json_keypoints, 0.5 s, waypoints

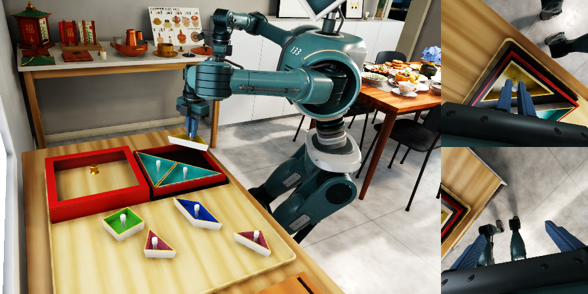R 373 -185 236, 0 0 -100, 0 -100 0, 110. L 426 81 96, 0 0 -100, -85 53 0, 12. Base. Camera 255 1090 617, 6 -87 -49, -99 -11 8
{"right": {"points": [373.2, -184.8, 355.6, 373.2, -119.7, 235.7, 373.1, -249.7, 235.6]}, "left": {"points": [425.4, 81.3, 215.9, 412.2, 89.7, 95.9, 439.0, 72.8, 95.9]}, "base": [0.0, 0.0, 0.000]}

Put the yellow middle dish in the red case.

{"left": {"points": [426.4, 80.8, 182.4, 417.4, 86.7, 62.5, 434.4, 76.0, 62.4]}, "base": [-0.1, 0.1, 0.000]}
